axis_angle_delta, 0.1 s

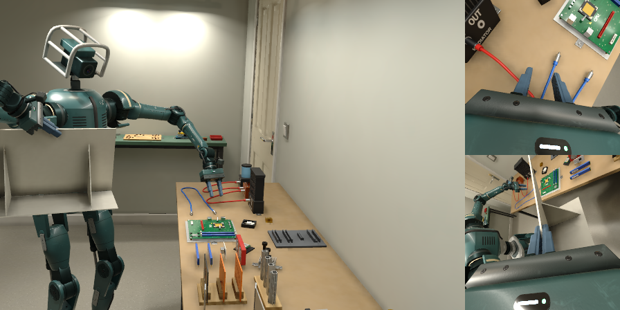R 461 -405 466, 12 78 -61, 70 -50 -51, 3. L 509 409 72, 50 -27 -82, -45 -89 2, 40. Base. Camera 1692 -1262 740, -54 81 -23, 83 56 5

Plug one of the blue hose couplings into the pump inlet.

right position: -0.1 0.0 0.1; rotation: 0.44 0.90 0.04 0.2; gripper: 0.0
left position: 0.0 0.1 0.0; rotation: 0.32 -0.24 0.92 0.4
